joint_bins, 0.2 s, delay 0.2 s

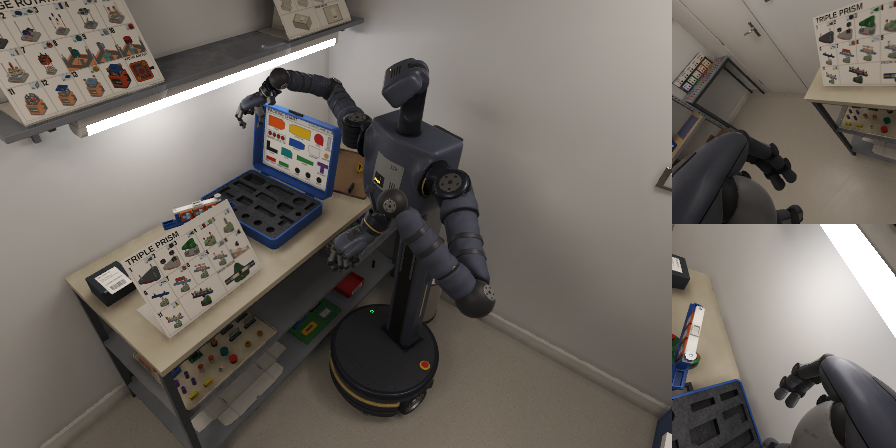R joints 86 113 -57 127 72 -91 43, 323 -548 449, -2 -18 -98, 81 -58 8, 39, tips 15 20 124, 24 74 125, 6 74 125, -10 40 66, -21 39 59. L joints 58 53 -30 133 70 -101 41, 438 203 388, -1 0 -100, -94 34 1, 21, tips 15 -29 125, 24 -65 125, 7 -65 125, -10 -41 66, -21 -39 60. Torso joints 840. Base. Camera 947 825 1192, -46 -61 -64, -81 59 2

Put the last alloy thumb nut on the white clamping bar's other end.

128 128 128 128 128 128 128 103 128 128 128 128 128 128 128 128 128 128 128 128 128 128 128 128 127 127 128 127 128 128 57 128 128 128 128 128 128 128 128 128 128 128 128 128 128 128 128 128 128 107
